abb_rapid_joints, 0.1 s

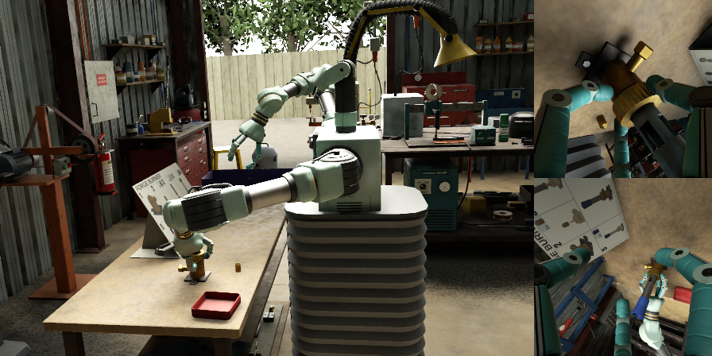R joints -14 125 34 138 -98 61 100, 412 -249 326, 52 17 -84, -62 75 -23, 81, tips 0 -49 147, 42 24 147, -42 24 147. L joints 86 40 -104 103 -94 50 18, 498 68 67, 6 -56 -82, 91 -32 28, 48, tips 0 38 146, 17 -11 142, -32 -22 146. Torso joints 403. Base. Camera 22 1475 653, 16 -96 -22, -99 -15 -5
T_ROB_R: MoveAbsJ [-14.4,124.6,34.3,137.5,-98.3,61.2,100.0], vmax, fine, tool0;
T_ROB_R: g_MoveTo 81.0;
T_ROB_R: Set_thumb [0.0,-48.8,146.7];
T_ROB_R: Set_index [41.9,24.2,146.8];
T_ROB_R: Set_middle [-41.9,24.2,146.8];
T_ROB_L: MoveAbsJ [86.0,39.9,-103.6,102.8,-93.7,50.3,18.4], vmax, fine, tool0;
T_ROB_L: g_MoveTo 48.4;
T_ROB_L: Set_thumb [0.0,37.7,145.9];
T_ROB_L: Set_index [17.1,-11.1,141.8];
T_ROB_L: Set_middle [-31.7,-21.9,145.6];
Set_torso [402.6];
Set_base [0.0,0.0,0.0];

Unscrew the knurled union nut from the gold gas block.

T_ROB_R: MoveAbsJ [-14.9,124.5,34.1,137.8,-99.2,60.8,100.7], vmax, fine, tool0;
T_ROB_R: g_MoveTo 81.6;
T_ROB_R: Set_thumb [0.0,-49.0,146.8];
T_ROB_R: Set_index [41.5,24.5,146.6];
T_ROB_R: Set_middle [-41.5,24.5,146.6];
T_ROB_L: MoveAbsJ [82.1,42.1,-100.4,113.2,-120.6,50.6,56.1], vmax, fine, tool0;
T_ROB_L: g_MoveTo 53.2;
T_ROB_L: Set_thumb [0.0,35.7,145.9];
T_ROB_L: Set_index [30.1,-17.1,145.8];
T_ROB_L: Set_middle [-32.7,-14.9,145.6];
Set_torso [406.2];
Set_base [0.1,-0.1,0.0];
